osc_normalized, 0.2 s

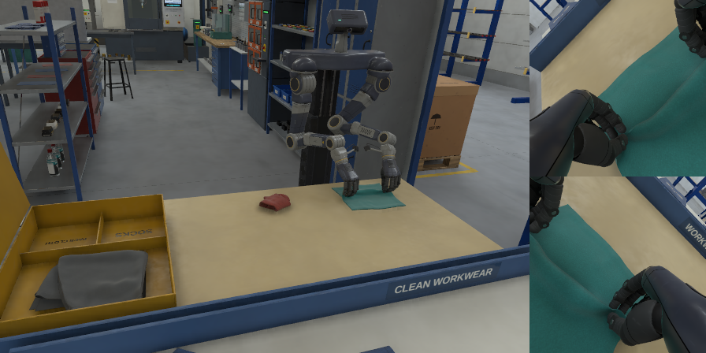R 455 -94 29, -1 3 -100, 98 21 0, 3, tips 16 41 122, 21 59 124, 4 59 124, -13 56 122, -28 58 109. L 457 86 29, 0 -3 -100, -98 20 0, 0, tips 17 -44 122, 20 -60 125, 4 -58 124, -12 -55 122, -28 -58 109. Base. Camera 1850 -949 809, -87 28 -41, 29 96 4

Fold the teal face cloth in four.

[0.000, 0.000, 0.000, 0.000, 0.000, 0.000, 1.00, 0.000, 0.007, -0.004, 0.004, -0.010, 0.003, -0.001, -0.008, 0.002, 0.000, 0.000, 0.000, 0.000, -0.006, 0.000, 0.000, 0.000, 0.000, 0.000, 0.000, 0.000, 1.00, 0.000, 0.000, 0.000, 0.000, 0.000, 0.000, 0.000, 0.000, 0.000, 0.000, 0.000, 0.000, 0.000, 0.000, 0.000, 0.000, 0.000, 0.000]
